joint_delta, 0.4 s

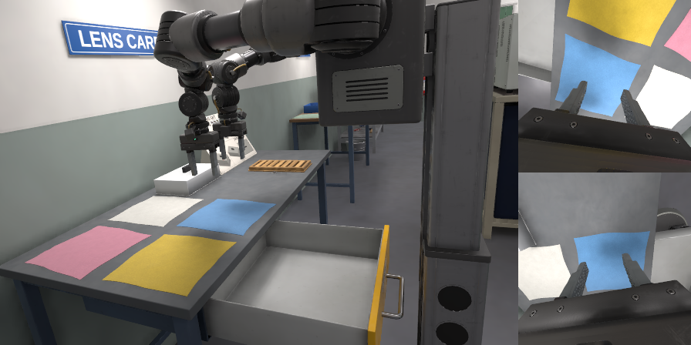R joints 95 30 -112 94 -70 3 60, 545 -246 1019, 0 0 -100, -100 -6 0, 60. L joints 93 -14 -114 61 -69 15 80, 550 -55 1018, 0 -1 -100, 100 6 0, 60. Torso joints 879. Base. Camera -13 806 1288, 39 -88 -28, -92 -37 -10

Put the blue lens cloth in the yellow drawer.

R514502502510492509507500 L514504508513493505506500 T460 B500500500
